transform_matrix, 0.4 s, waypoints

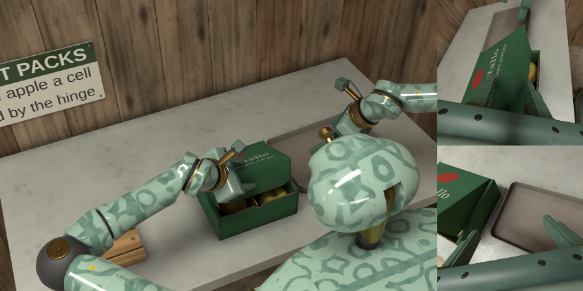R 565 -210 148, 50 35 -79, 58 -82 0, 110. L 522 27 157, 33 -70 -63, -89 -2 -45, 51. Base. Camera -267 382 1070, 68 -26 -69, -39 -92 -4
right matrix: 0.646 0.575 0.501 0.565 0.456 -0.818 0.350 -0.210 0.612 0.002 -0.791 0.148; gripper: 0.110
left matrix: -0.301 -0.894 0.331 0.522 -0.712 -0.020 -0.702 0.027 0.634 -0.447 -0.631 0.157; gripper: 0.051
base: 0.000 0.000 0.000

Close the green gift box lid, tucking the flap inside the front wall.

right matrix: 0.647 0.575 0.501 0.565 0.456 -0.818 0.350 -0.210 0.611 0.002 -0.791 0.149
left matrix: -0.354 -0.853 0.384 0.514 -0.715 -0.018 -0.699 0.027 0.603 -0.521 -0.604 0.141; gripper: 0.050
